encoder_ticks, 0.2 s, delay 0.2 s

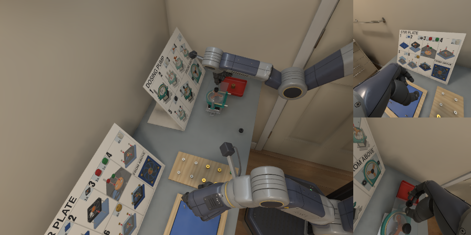R joints -6 49 -3 53 -35 -112 99, 572 -260 935, 0 0 -100, -21 -98 0, 20, tips 16 28 124, 23 64 125, 6 62 125, -10 42 56, -22 42 51. L joints 5 14 9 118 -4 -86 44, 497 285 1017, 37 -31 -88, -64 -77 0, 15, tips 15 -26 124, 15 -68 125, 6 -43 74, -10 -40 66, -21 -39 59. Torso joints 654. Base. Camera 422 451 1635, 30 -51 -81, -92 -38 -9
1981,2604,2014,2654,1650,777,3177,20,16,28,124,23,64,125,6,62,125,-10,42,56,-22,42,51,2109,2204,2145,3392,1999,1070,2548,15,15,-26,124,15,-68,125,6,-43,74,-10,-40,66,-21,-39,59,654,0,0,2048

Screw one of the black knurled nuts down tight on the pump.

2080,2416,1927,2966,1750,991,2678,21,16,28,124,23,64,125,6,65,125,-10,40,61,-21,40,54,2108,2204,2145,3391,1999,1071,2549,15,15,-25,124,15,-67,125,6,-43,74,-10,-40,66,-22,-39,59,654,0,0,2048
